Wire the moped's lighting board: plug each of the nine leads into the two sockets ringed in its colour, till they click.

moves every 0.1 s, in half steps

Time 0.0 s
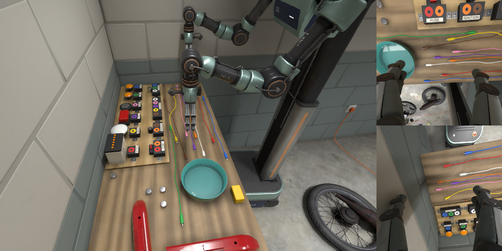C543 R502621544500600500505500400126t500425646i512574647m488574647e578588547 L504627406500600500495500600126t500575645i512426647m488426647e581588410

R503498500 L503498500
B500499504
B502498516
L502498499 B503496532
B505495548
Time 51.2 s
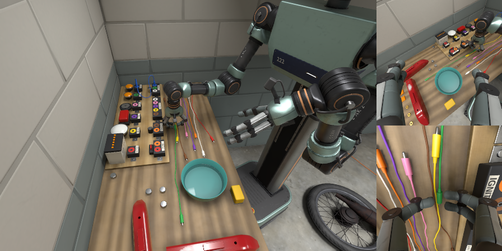C543 R486673438501599510401502486016t500483629i512516631m488516630e555623469 L536587348424561521542522588126t500575645i512426647m488426647e615621350

R501520502498508507500
R500524500
R503524500
R503518500
hold
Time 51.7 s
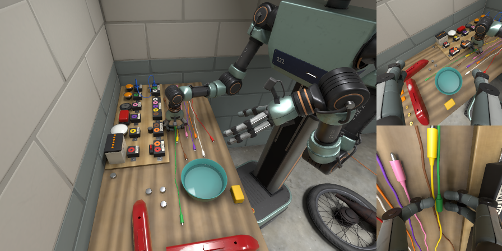C543 R486678438499600509401500488016t500483629i512516631m488516630e557624469 L536587348424561521542522588126t500575645i512426647m488426647e615621350

R501502502
Rt500503501i500495500m500496500
Rt500504501m500495500
Ri500495500
Rt500498500i500494499m500495500
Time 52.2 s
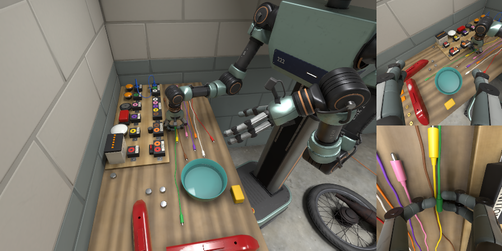C543 R486678438499600509401500488008t500486629i512511631m488512630e557624469 L536587348424561521542522588126t500575645i512426647m488426647e615621350

Ri500495499m500495500
Rt500497501i500495500m500501500
Rt500499501i500499500m500499500
Rt500505499i500497498m500496498
Rt500510495i500493495m500491495
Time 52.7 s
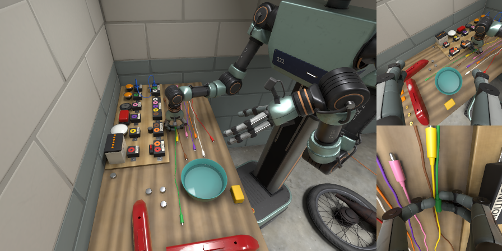C543 R486678438499600509401500488006t500485628i512507630m488510630e557624469 L536587348424561521542522588126t500575645i512426647m488426647e615621350

Rt500514493i500489493m500488493
Rm500489494
hold
Rt500513493
Rm500488494
hold
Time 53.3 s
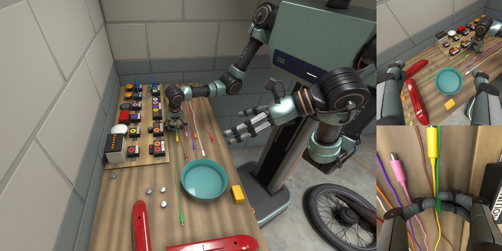C543 R486678438499600509401500488004t500487628i512506630m488509630e557624469 L536587348424561521542522588126t500575645i512426647m488426647e615621350

hold
R501492502
R506480500
R520462504
R535448507
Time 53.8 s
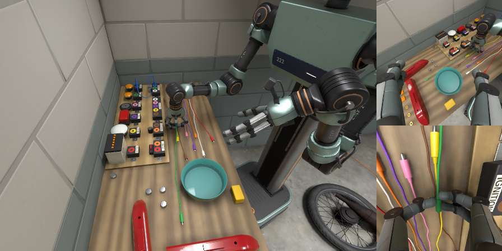C543 R488673438499600509401500488004t500487629i512506630m488509631e558625470 L535587348424561521542522588126t500575645i512426647m488426647e615621350

R543452508t500514492i500489494
R542466506500502500500
R528482505
hold
Rt500514491i500488493m500487493
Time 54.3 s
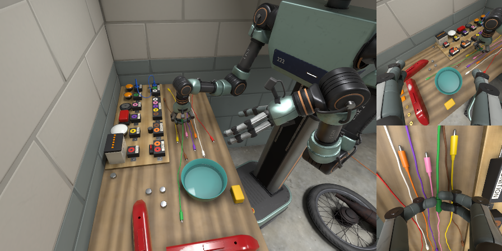C543 R495667439499600509401500489004t500487629i512506631m488509631e564627471 L536587348424561521542522588126t500575645i512426647m488426647e615621350

hold
hold
hold
R511492509498498504500
R517488520495498507500
R527488538488498513500
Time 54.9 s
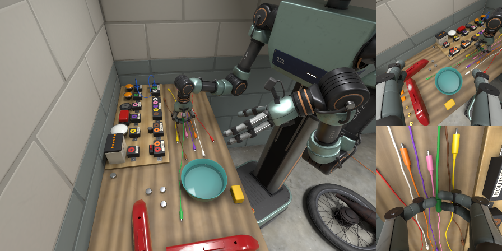C543 R497666441497600508401498488004t500487630i512506631m488509631e566628474 L536587348424561521542522588126t500575645i512426647m488426647e615621350

R531490549478496521500
R534492555469494532500
R533492554463494537500
R529494546461496531500
R525496539461496525500
